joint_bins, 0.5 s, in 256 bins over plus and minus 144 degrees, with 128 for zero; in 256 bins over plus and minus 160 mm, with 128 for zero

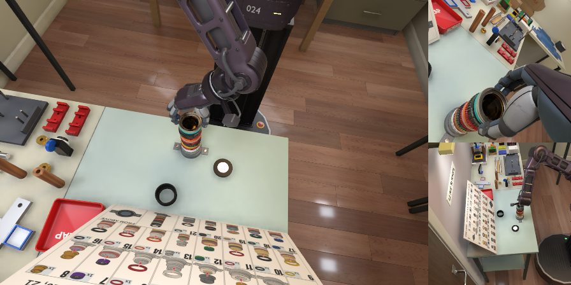R joints 126 11 -143 113 108 -77 168, 426 -136 153, 0 0 -100, -2 -100 0, 53, tips 14 5 105, 20 71 106, 5 70 106, -8 35 47, -18 35 43. Torso joints 664. Base. Camera 712 -69 621, -46 0 -89, -16 98 8

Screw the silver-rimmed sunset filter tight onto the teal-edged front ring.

132 134 126 144 99 137 113 193 127 128 128 128 131 128 128 131 128 128 126 133 128 127 131 128 128 128 128
